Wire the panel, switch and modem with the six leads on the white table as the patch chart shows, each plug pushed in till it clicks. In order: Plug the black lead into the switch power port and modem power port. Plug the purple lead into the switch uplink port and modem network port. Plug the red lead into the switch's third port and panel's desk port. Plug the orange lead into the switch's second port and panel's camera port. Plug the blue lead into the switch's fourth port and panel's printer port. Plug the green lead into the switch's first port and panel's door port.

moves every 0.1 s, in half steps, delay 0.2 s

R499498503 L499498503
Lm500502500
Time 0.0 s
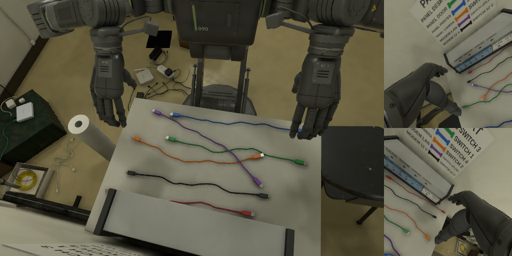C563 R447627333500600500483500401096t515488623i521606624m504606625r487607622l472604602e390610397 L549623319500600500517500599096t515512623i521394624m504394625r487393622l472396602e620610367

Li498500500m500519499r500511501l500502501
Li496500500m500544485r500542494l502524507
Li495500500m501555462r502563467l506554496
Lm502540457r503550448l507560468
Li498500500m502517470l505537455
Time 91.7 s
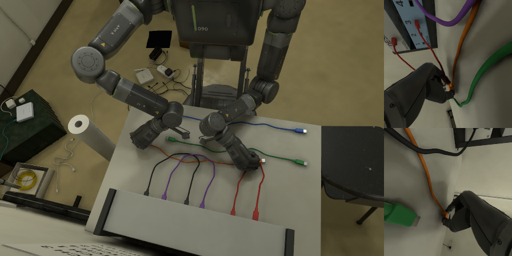C563 R427714346439569538448500415003t515533624i516557625m506545563r490542556l478542551e409638375 L540714319581559506493500600004t515468625i516440626m506456574r490460566l479461560e555706391

Lt501485496i502515496m500500497
Lm500500497r500500497l501499497
Lt501486496m500500497r500500497
Lt501487496i502513495l500500498
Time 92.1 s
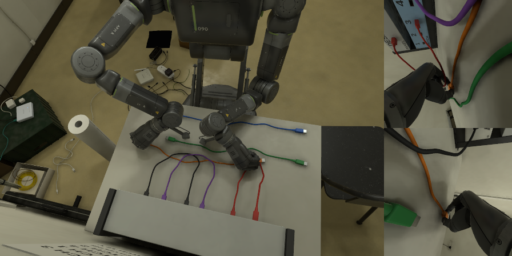C563 R427714346439569538448500415003t515533624i516557625m506545563r490542556l478542551e409638375 L540714319581559506493500600002t515466624i516442626m506456570r491460562l479461557e555706391

Lt501493498i501505497m500500501r500500501l501500501
Lt500504499i500494499m500500502r499499504l500501502
Lt500509500i499489500m500500502r499500504l500501503
Lt500510500i499489500m500500502r500499503
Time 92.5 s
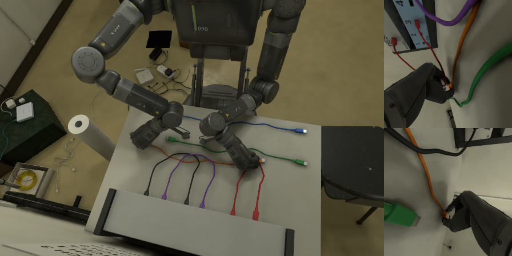C563 R427714346439569538448500415003t515533624i516557625m506545563r490542556l478542551e409638375 L540714319581559506493500600004t515467624i516440625m507456570r490460562l479461556e555706391

Lm500500502r500500502l500500502
Li500498500m500500502
Lt500501500m500500502
hold
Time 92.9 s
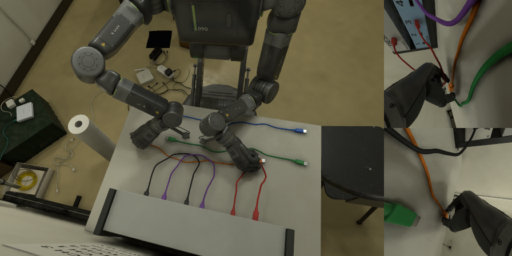C563 R427714346439569538448500415003t515533624i516557625m506545563r490542556l478542551e409638375 L540714319581559506493500600018t515477624i515430625m507456573r490460566l479461559e555706391

hold
L496494502
L484476504
L472456508e486486478
L475436518e489486474
L497434524e493494488
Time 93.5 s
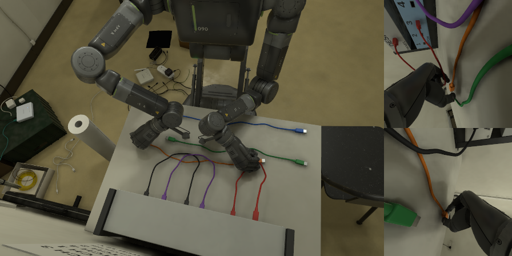C563 R427714346439569538448500415003t515533624i516557625m506545563r490542556l478542551e409637375 L538711319581559506493500600018t515477624i515430625m507456574r490460566l479461559e553704389

L536452524500500500500e511508512
L568476516e535516522
L575500501
L565512486
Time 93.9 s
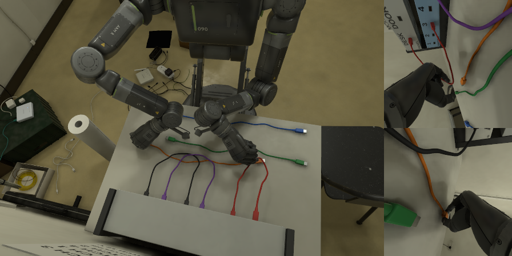C563 R427714346439569538448500415003t515533624i516557625m506545563r490542556l478542551e409637375 L540701323581559505493500600018t515477624i515430625m507456574r490460566l479461559e555705390

L548516479
L532514483
L517508493
hold
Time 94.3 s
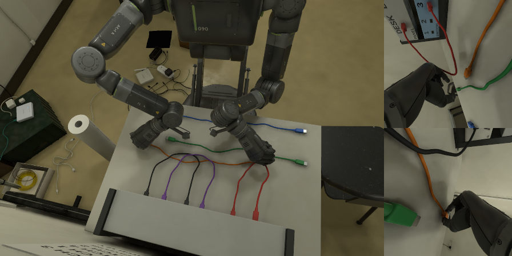C563 R427714345439569538448500415003t515533624i516557625m506545563r490542556l478542551e409638375 L552703320581559506493500600018t515477624i515430625m507456574r490460566l479461559e562706391

hold
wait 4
L499498503
hold
hold
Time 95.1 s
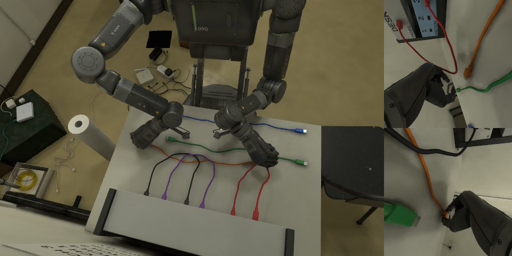C563 R427714346439569538448500415003t515533624i516557625m506545563r490542556l478542551e409638375 L553704320581559506493500600018t515477624i515430625m507456574r490460566l479461559e562706391

hold
L500514500
L498532501500502500500
L489544501
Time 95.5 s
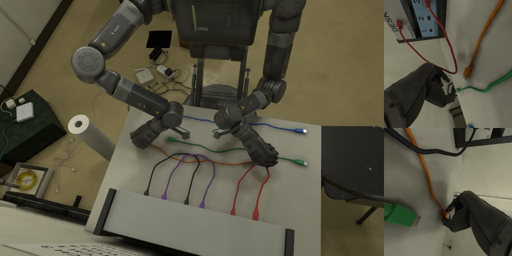C563 R427714346439569538448500415003t515533624i516557625m506545563r490542556l478542551e409638375 L553705320581559506493500600018t515477624i515430625m507456574r490460566l479461559e562707392

L480544501
L468528499
L459512499498502501500
L459500499
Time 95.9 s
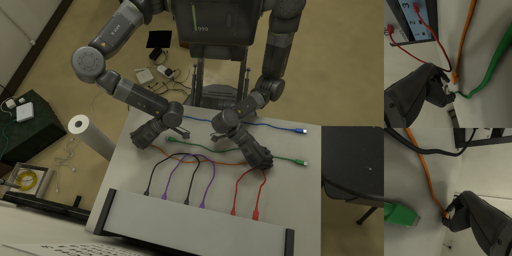C563 R427714346439569538448500415003t515533624i516557625m506545563r490542556l478542551e409638375 L549713320581558505493500600018t515477624i515430625m507456574r490460566l479461559e560708394

L466500500
L482498500
hold
hold
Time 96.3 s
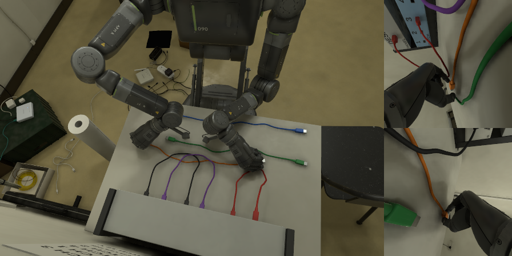C563 R427714346439569538448500415003t515533624i516557625m506545563r490542556l478542551e409638375 L542714319581559504494501600018t515477624i515430625m507456574r490460566l479461559e555707393

hold
hold
L494500501t500498500i500501500
L487502500t500493500i500507500
L487502500t500489500i500511500
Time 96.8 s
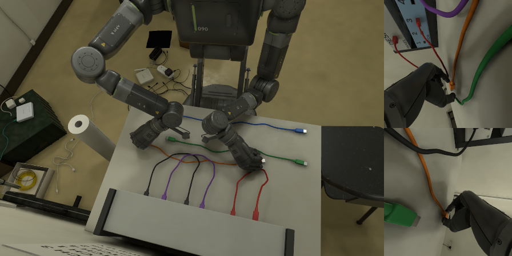C563 R427714346439569538448500415003t515533624i516557625m506545563r490542556l478542551e409638375 L542714319581559504494501600018t515476624i515430625m507456574r490460566l479461559e555707393

L494502501t500490500i501511500
L498500501t500498499i500502499
Lt501493498i501507498m500500498r500500498l500499499
Lt501487496i502513496m500500497r500500497l501500497
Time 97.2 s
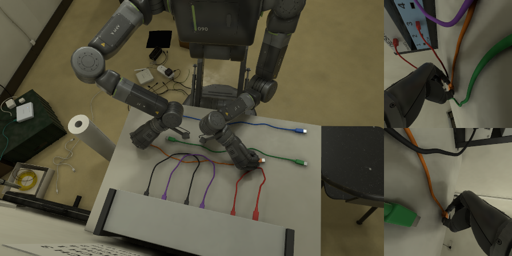C563 R427714346439569538448500415003t515533624i516557625m506545563r490542556l478542551e409638375 L540714319581559504494501600004t515467624i516440625m507456574r490460566l479461559e553706393

Lt501486496i502514496m500500497l501500497
Lm500500497r500500497l501499497
Lm500500497r500500497l501500498
Lm500500497l500500498
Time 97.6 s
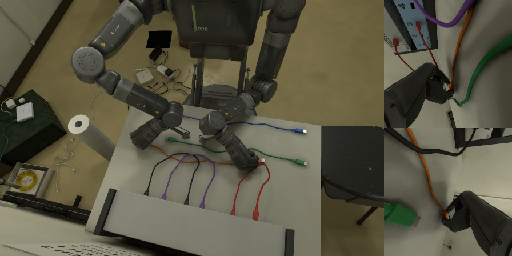C563 R427714346439569538448500415003t515533624i516557625m506545563r490542556l478542551e409638375 L540714319581559504494501600002t515466624i516441625m507456570r490460562l479461556e553706393

R502486508498500496500 L503488510501500502500m500500497r500500497l500500498
R506464520494498494500 L505472527
R513446534491492487500 L509454543501508506500m500500497r500499497l500499498
R525440543489482479500 L513442550499524512500e539512522
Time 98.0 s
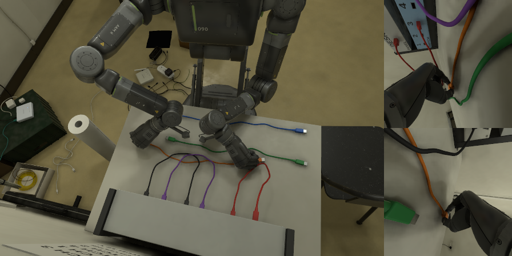C563 R428711347440571536449500414003t515533624i516557625m506545563r490542556l478542551e407636377 L540712321580559504495500600002t515466624i516441625m507456567r490460559l479460553e554707394

R537440535489470474500 L519440540500536513500m500500497
R550438517493460474500 L524448519504546512500m500499498r500499499l500499499
R556440495497454477500e477454526 L524458498505550509500
R559442480499450480500e486454521 L525464482504552507500
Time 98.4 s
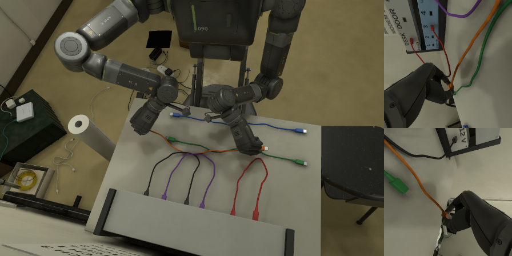C563 R435700353447583520467501406003t515533624i516557625m506545563r490542556l478542551e398628384 L543701328574566487518500598002t515466624i516441625m507455564r490459557l478459552e563709398

R560444472500450482500e488460520 L525466475504552507500r499499499l500499499
R561444470500448482500e487466523 L527468474504552507500
R561444470500448482500 L528468476504552507500
R558442469498448483500 L525466475503552505500
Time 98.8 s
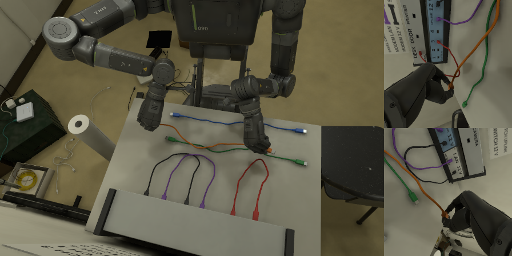C563 R447689347455589502502503400003t515533624i516557625m506545563r490542556l478542551e395619388 L547694323561570463553499585002t515466624i516441625m507455563r490458556l478458551e577708398

R555446464498448488500 L525472471503552505500
R550452453497448495500 L526478464503554505500
R543458441494448501500e503482501 L527490454499554503500
R538464435490448507500e511480494 L527502440496554500500
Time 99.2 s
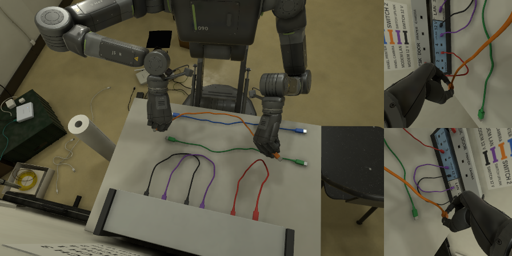C563 R459678339465593486538500408003t515533624i516557625m506545563r490542556l478542551e393615391 L552689316542572445580499560002t515466624i516441625m507455563r490458556l478458551e592703396

R533466430488448511500 L527512431493552499500
R530468429489448513500 L529514426493554499500
R529470430487448514500 L528516424493554499500e547454477
R526472430484450513500 L527516422491552500500e529458464
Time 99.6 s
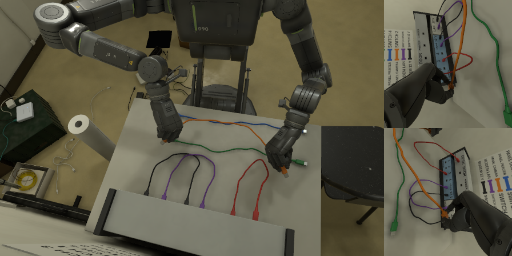C563 R467671324467588467570499428003t515533624i516557625m506545563r490542556l478542551e395611389 L557690302519570431597500526002t515466624i516441625m507455563r490458556l478458551e607694394

R520482426482452512500 L509522416487550500500e501470452
R511494424480454513500 L484530406482550500500e470482435
R503506424479460511500 L450530418483542502500
R498516428478466510500 L420524447488528502500
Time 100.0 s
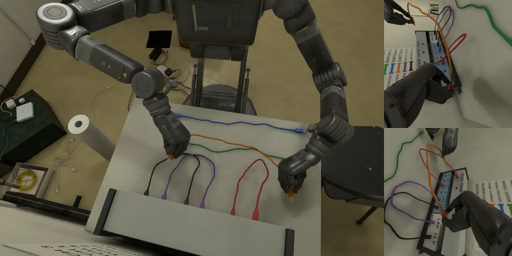C563 R472667307474580446590500456003t515533624i516558625m506545563r490542556l478542551e399610386 L558695283492563423600500491002t515466624i516441625m507455563r490458556l478458551e608688384

R494522438480474506500 L406514480493514499500
R491524448486482503500 L407506500
R491524462490488503500e519508481 L420500507
R494520472e517506484 L432500504
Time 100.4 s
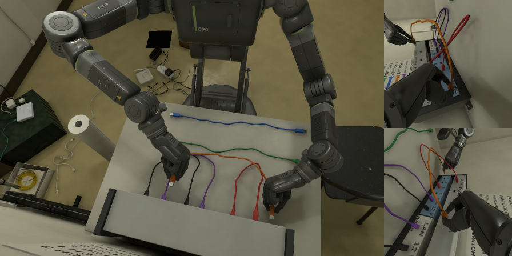C563 R472671293482572433597500474003t515533624i516557625m506545563r490542556l478542551e402614382 L541699276482559421597500478002t515466624i516441625m507455563r490458556l478458551e597689376

R497512481496496502500e510506490 L449500498
Re504504495 L461500496
L475500500
L488500502
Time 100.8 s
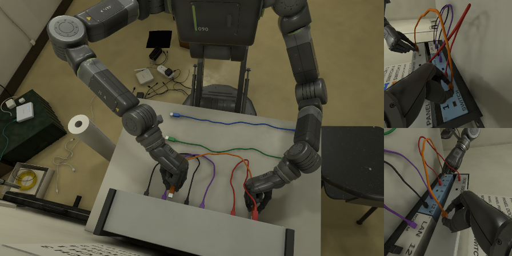C563 R471675288484570430597500478003t515533624i516557625m506545563r490542556l478542551e405615380 L530699275482559421598500478002t515466624i516441625m507455563r490458556l478458550e591690373

L495498503
R499498503
hold
hold
hold
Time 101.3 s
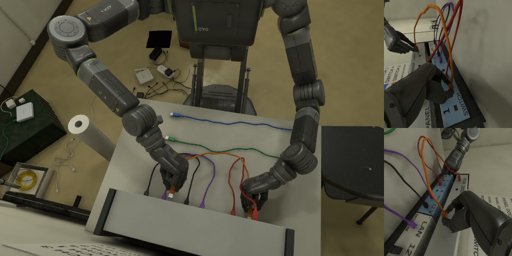C563 R471675288484569430597500477003t515533624i516557625m506545563r490542556l478542551e404615380 L528700275482559421597501478002t515466624i516441625m507455563r490458556l478458550e590690373

R497498504
R498500505
hold
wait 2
R499498494503500494500 L495500498497500504500
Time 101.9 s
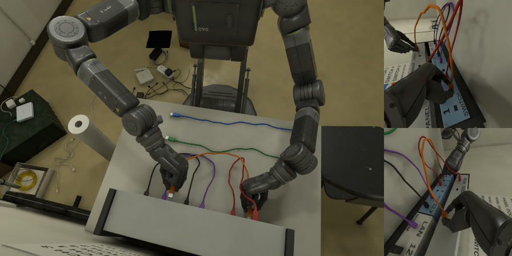C563 R471675288483569430597500478003t515533624i516557625m506545563r490542556l478542551e404615380 L528699275481559421597501478002t515466624i516441625m507455563r490458556l478458550e590690373

R498498483506500490500 L492502493496500509500
R498496483 L494502492498500508500
R499498489 L496498493
R499498494 L498496492
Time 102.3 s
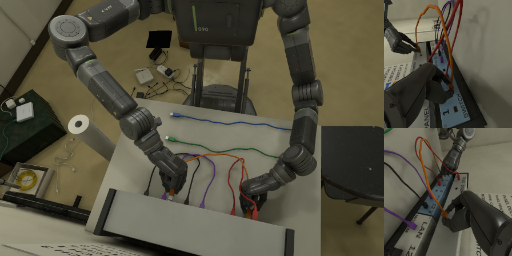C563 R471675286487572432597497477003t515533624i516557625m506545563r490542556l478542551e406614379 L527700274478556420597505477002t515466624i516441625m507455563r490458556l478458550e588691373

R497496495e507496496 L498496492
R497498495 L498496492
R496498493 L498496492
L498498492
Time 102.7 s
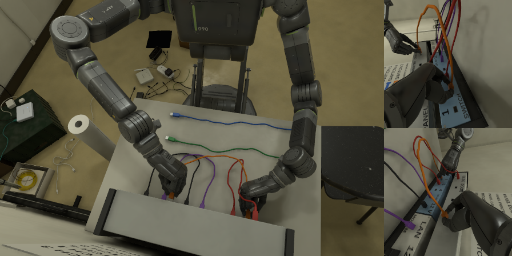C563 R471674284487572432597497478003t515533624i516557625m506545563r490542556l478542551e407613378 L527700272478556420597505477002t515466624i516441625m507455563r490458556l478458550e587690372

Rt500513496r499501500
hold
hold
hold
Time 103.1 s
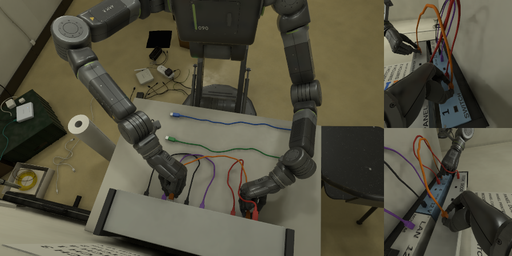C563 R470675284487572432597497478003t515533624i516557625m506545563r490543556l478542551e407614378 L527700272479556420597505477002t515466624i516441625m507455563r490458556l478458550e587690372

hold
L501498493t501484495i503516494r500499500
L501498488t501483495
Li503517493
Lt501483494
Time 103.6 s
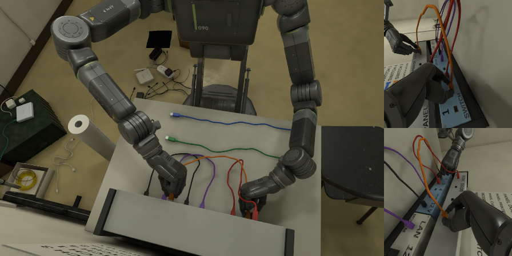C563 R470675284487572432597497478003t515533624i516557625m506545563r489543556l478542551e407614378 L527700271479556420597505477002t515465624i516441625m507455563r490457556l478458550e587689371

hold
hold
L501496502
L505496509t501485495i502515494
